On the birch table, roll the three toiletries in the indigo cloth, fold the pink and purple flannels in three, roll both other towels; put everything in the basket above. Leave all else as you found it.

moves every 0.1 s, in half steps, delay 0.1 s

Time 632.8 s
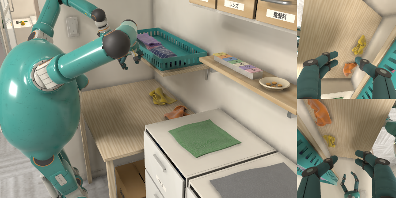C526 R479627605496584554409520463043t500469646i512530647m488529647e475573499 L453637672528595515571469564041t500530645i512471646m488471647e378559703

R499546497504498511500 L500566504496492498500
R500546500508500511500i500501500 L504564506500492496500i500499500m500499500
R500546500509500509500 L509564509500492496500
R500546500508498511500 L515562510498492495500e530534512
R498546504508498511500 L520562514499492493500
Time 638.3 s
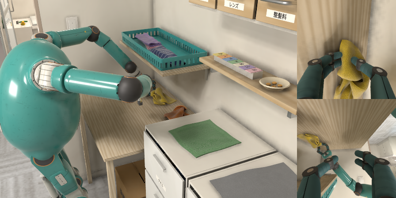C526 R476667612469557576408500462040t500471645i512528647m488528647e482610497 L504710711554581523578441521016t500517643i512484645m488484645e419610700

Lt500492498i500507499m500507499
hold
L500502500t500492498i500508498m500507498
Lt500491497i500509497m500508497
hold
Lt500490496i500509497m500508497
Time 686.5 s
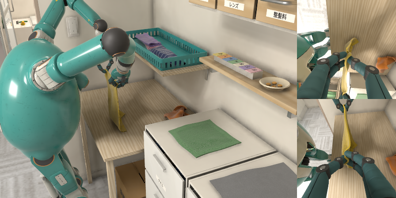C526 R460647600472574561592504538000t500494646i512503647m488506647e472570497 L440647649503598483593503538000t500509646i512493648m488495647e385558701

R492468480497500507500 L492470480497500507500
R483472485498500510500 L483474485496500509500
R475476488497500512500 L475476488495500511500
R472482489494500513500 L472480489494500513500
R476488491494500513500 L477486489494500513500
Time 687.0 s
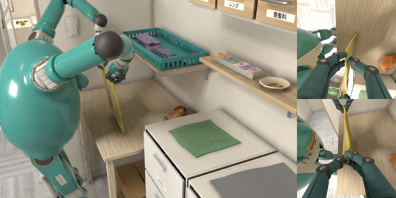C526 R456639595466574558592513538000t500494646i512503647m488505647e468569491 L436639644495598479592513538000t500509646i512493648m488495647e383557701

R486492496 L487494494
R496498498
hold
R500500500
hold
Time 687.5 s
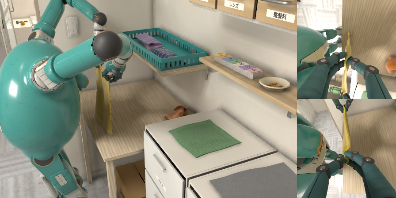C526 R453638594463573557591517537000t500494646i512503647m488505647e468569491 L433638643491597477591517537000t500509646i512493648m488495647e383557701

hold
hold
hold
hold
hold
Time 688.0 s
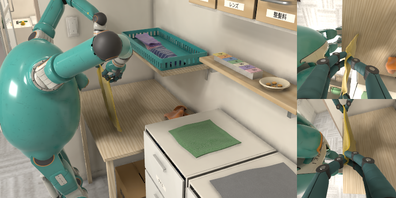C526 R453638594463573557591517537000t500494646i512503647m488505647e468569491 L433638643491597477591517537000t500509646i512493648m488495647e383557701

hold
hold
hold
hold
hold
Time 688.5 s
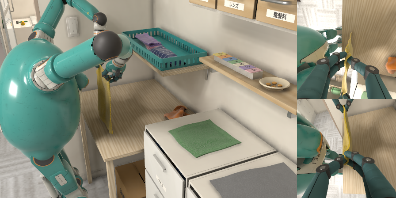C526 R453638594463573557591517537000t500494646i512503647m488505647e468569491 L433638643491597477591517537000t500509646i512493648m488495647e383557701

hold
hold
hold
hold
hold
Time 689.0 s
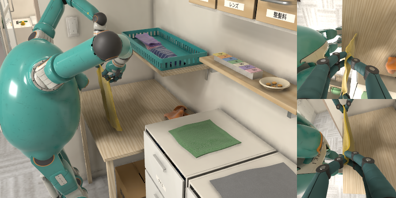C526 R453638594463573557591517537000t500494646i512503647m488505647e468569491 L433638643491597477591517537000t500509646i512493648m488495647e383557701

hold
hold
hold
hold
hold
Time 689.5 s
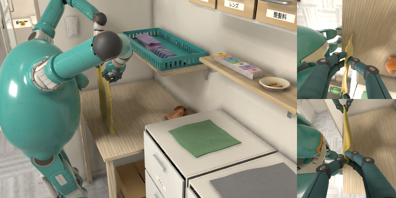C526 R453638594463573557591517537000t500494646i512503647m488505647e468569491 L433638643491597477591517537000t500509646i512493648m488495647e383557701

hold
hold
hold
hold
hold
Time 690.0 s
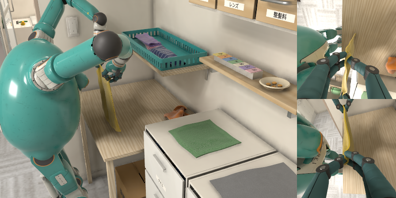C526 R453638594463573557591517537000t500494646i512503647m488505647e468569491 L433638643491597477591517537000t500509646i512493648m488495647e383557701

hold
hold
hold
hold
hold
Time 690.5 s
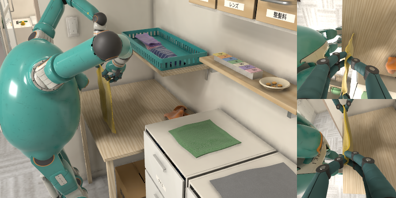C526 R453638594463573557591517537000t500494646i512503647m488505647e468569491 L433638643491597477591517537000t500509646i512493648m488495647e383557701

hold
hold
hold
hold
hold
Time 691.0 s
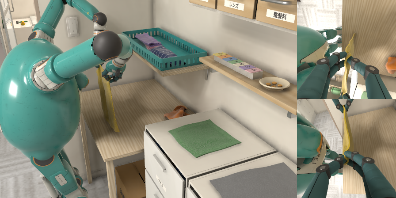C526 R453638594463573557591517537000t500494646i512503647m488505647e468569491 L433638643491597477591517537000t500509646i512493648m488495647e383557701

hold
hold
hold
hold
hold
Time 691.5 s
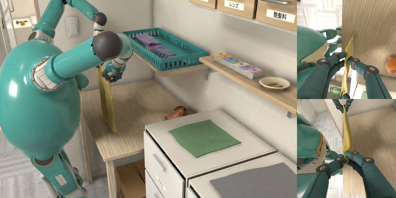C526 R453638594463573557591517537000t500494646i512503647m488505647e468569491 L433638643491597477591517537000t500509646i512493648m488495647e383557701

hold
hold
hold
hold
hold
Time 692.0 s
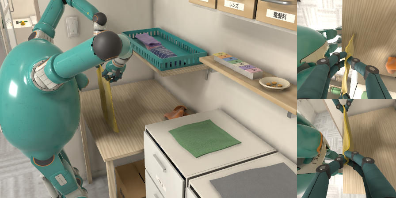C526 R453638594463573557591517537000t500494646i512503647m488505647e468569491 L433638643491597477591517537000t500509646i512493648m488495647e383557701

hold
hold
hold
hold
hold
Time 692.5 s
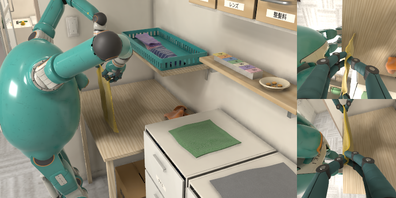C526 R453638594463573557591517537000t500494646i512503647m488505647e468569491 L433638643491597477591517537000t500509646i512493648m488495647e383557701

hold
hold
R504512500 L504512502503500499500
R510524502501498498500 L509522504
R515530505502498496500e512504512 L514528507502500496500e515502496
R519530507503500495500 L518530509503500495500
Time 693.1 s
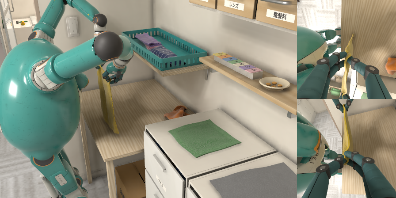C526 R455642595463573557591516538000t500494646i512503647m488505647e470570493 L434641644492597478591516538000t500509646i512493648m488495647e385557700

R522530510503500495500 L520530509503500495500
R526528510503500495500e518524509 L526528510
R532528513503502495500e519528511 L533528514503500495500
R538526514501502494500e517518515 L539526516503500493500
R543524516501500494500e517514519 L541524517502500492500
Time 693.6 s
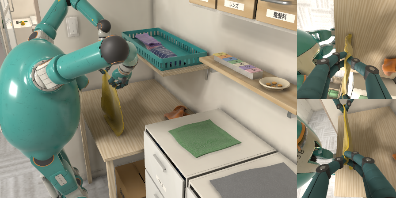C526 R461649597466574559592511538000t500494646i512503647m488505647e473575495 L441649646496598480592512538000t500509646i512493648m488495647e390559700

R544526519503500495500e518518522 L542526518501500494500
R542526518503500493500e516514518 L542526518503500493500
R540530514503500495500 L539530516503500495500
R538532514503500495500 L537532515503500495500
R537530515503500493500 L537532515503500493500
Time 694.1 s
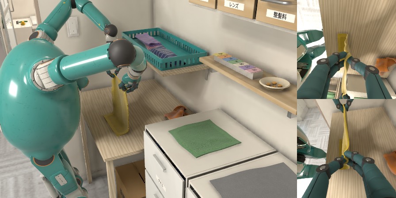C526 R474657603471574560592505538000t500494646i512503647m488505647e479581502 L453657652501598482592505538000t500509646i512493648m488495647e399564699

R535534514503502495500 L537534515503500493500
R535536514501502494500 L534536516503500495500
R535538514502500492500 L535536514502500492500
R537540515504500491500 L535540514502500490500
R537542515505500489500 L535542514505500489500
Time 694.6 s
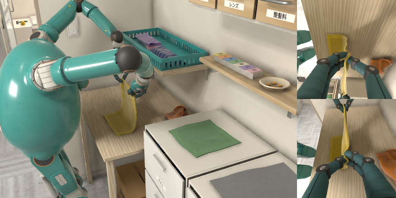C526 R484667607476574562592498538000t500494646i512503647m488505647e484589507 L464667656508598485593498538000t500509646i512493648m488495647e406570698

R536542513505500489500 L535542514505500489500
R536544513504500491500e512528521 L537542515505498489500
R535544514502500490500e511528523 L534546516505498489500
R535544514503500488500e511534519 L533546514503500488500
R533546514505502489500 L533546514502500490500
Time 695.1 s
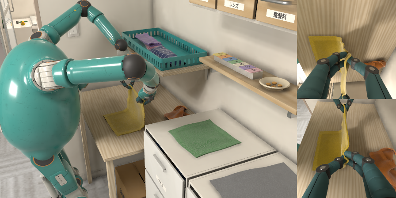C526 R494679611482574565592488539000t500494646i512503647m488505647e487598512 L474679660518598489592488538000t500509646i512493648m488495647e414576695

R533548514505502489500 L533546515504500491500
R533546514503500488500 L533544514505500489500e521536497
R532546511502500490500 L532546513505500489500
R532546513504500491500 L531546515505500489500
R532546513505500489500 L531544515505500489500e517540497
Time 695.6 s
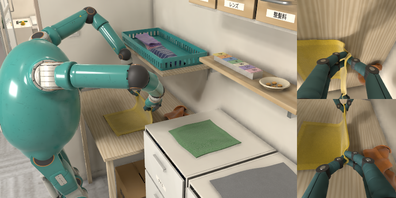C526 R503692615489573568590478538000t500494646i512502647m488506647e489611516 L483692664527596493590478537000t500509646i512493648m488495647e420586694

R530544512505500489500 L530544512503500488500e512548503
R530540512505500489500 L527542513503500488500e512542499
R526538510503500488500 L526538510505500489500e511540501
R524532509502502490500 L524530509505500489500e504540506
R521524508503502493500 L520524509504500491500e502532505
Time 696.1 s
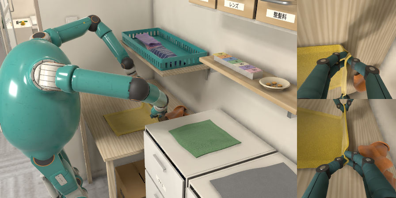C526 R511704618496570571587468537000t500494646i512502647m488506647e488623519 L491703667536593496588468536000t500509646i512493648m488495647e423598694

R511510505503500495500 L513510506
hold
hold
hold
L501500503
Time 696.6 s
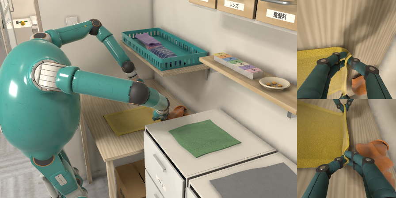C526 R514706619499569572586465536000t500494646i512502647m488506647e488625520 L493706668539592498587464535000t500509646i512493648m488495647e423600694

R500500500501500498500 L499500502
R499498497503500495500 L496500500503500495500
R494498495504500491500 L492498498502498490500
R490498493503500488500 L486498496502498490500
R486498491503500488500 L485500495503500488500e486508516
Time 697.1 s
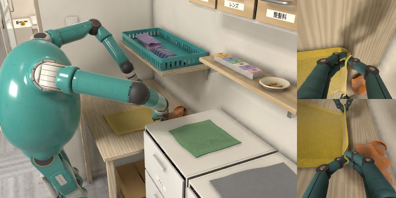C526 R513706619502568573585460535000t500494646i512502647m488506647e488624518 L492705668543590499585460535000t500509646i512493648m488495647e421600697

R485502490504500491500 L485504495505500489500
R483508490503500493500 L483506494504500491500
R484510492503500493500 L483508494503500493500
R483510494504500491500 L483510494503500493500
R484512492 L483512494501500494500
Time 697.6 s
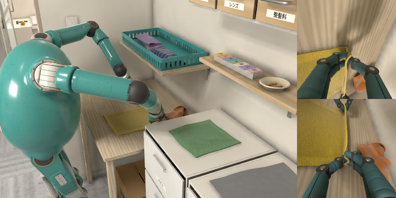C526 R508707617508565576581451533000t500494646i512502647m488506647e488622516 L488707666551586502581452533000t500509646i512494648m488495647e417606701

R486510493 L486510493
R487510494 L489508495
R493506497 L491508496
R496504498
R498502499
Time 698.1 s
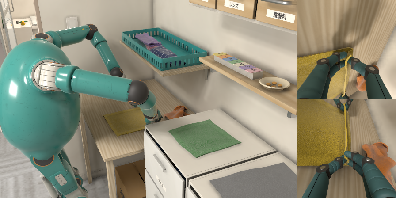C526 R505709615509564576580450533000t500494646i512502647m488506647e488622516 L485709665552585502580450534000t500509646i512494648m488495647e415609703

hold
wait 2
R498498499t500514493i500491495m500490495
Rt500501497i500502498m500500498
R497498496t500498499i500504499m500501499
R495498496t500490500i500512500m500509500
